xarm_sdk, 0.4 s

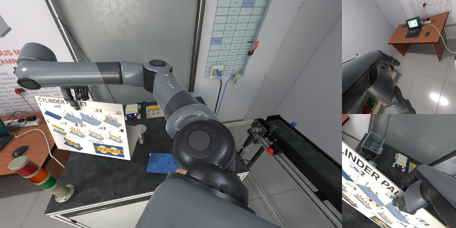R 647 -303 406, -10 23 -97, 33 -91 -25, 0, tips 17 36 123, 24 50 123, 6 49 123, -14 43 56. L 429 392 620, 0 0 -100, -100 0 0, 96, tips 17 13 122, 29 -106 123, 6 -107 125, -18 -107 121. Base. Head -64 41. Camera 88 -75 750, 33 -68 -66, -90 -44 0
right.set_servo_cartesian([646.9, -302.7, 405.9, -165.6, 0.6, 20.1])
right.set_gripper_position(0)
right.move_thumb(17.0, 36.1, 122.8)
right.move_index(23.8, 50.3, 122.9)
right.move_middle(5.6, 49.4, 122.7)
right.move_ring(-13.6, 42.7, 56.0)
left.set_servo_cartesian([429.4, 392.3, 620.3, 180.0, 0.0, -90.0])
left.set_gripper_position(850)
left.move_thumb(16.9, 12.7, 121.9)
left.move_index(29.1, -106.0, 123.5)
left.move_middle(5.6, -106.9, 124.6)
left.move_ring(-18.0, -107.0, 121.0)
base.move(0.0, 0.0, 0.0)
head.move(-63.9, 41.0)

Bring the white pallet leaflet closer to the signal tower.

right.set_servo_cartesian([659.4, -287.0, 386.1, -165.8, 0.1, 19.8])
right.move_thumb(19.8, 58.8, 113.2)
right.move_index(22.8, 38.9, 117.3)
right.move_middle(5.6, 41.7, 118.7)
right.move_ring(-13.4, 42.4, 56.7)
left.set_servo_cartesian([428.6, 392.2, 620.6, 180.0, 0.0, -90.0])
base.move(0.3, 0.0, 0.0)
